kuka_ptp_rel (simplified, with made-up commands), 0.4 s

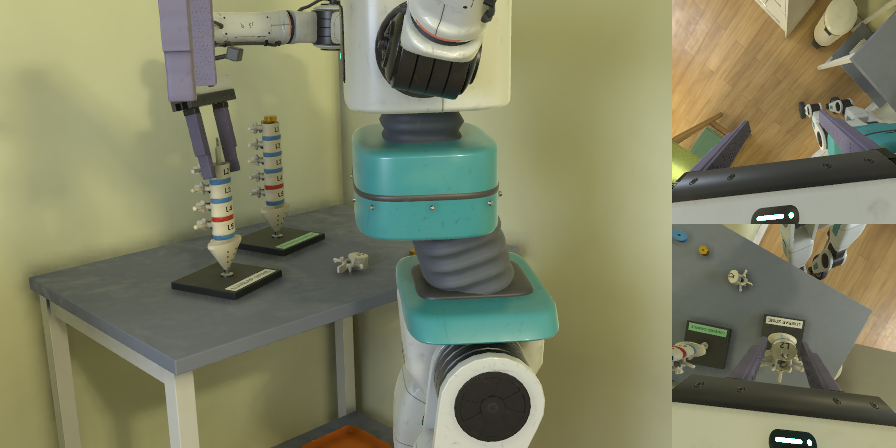R joints 91 73 -89 106 -78 98 -115, 375 -356 983, -18 11 -98, 51 86 0, 62. L joints 13 124 16 113 133 -101 28, 293 370 1211, 0 0 -100, 0 -100 0, 128. Torso joints 396. Base. Camera 154 1223 1287, 1 -97 -26, -100 0 -4

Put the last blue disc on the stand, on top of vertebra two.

R: PTP_REL {A1 2.50, A2 -0.21, A3 0.59, A4 -0.24, A5 1.60, A6 2.60, A7 0.59}
L: PTP_REL {A1 0.12, A2 -0.18, A3 -0.16, A4 0.18, A5 -0.15, A6 0.06, A7 0.05}
SET_torso({t1 1.1})
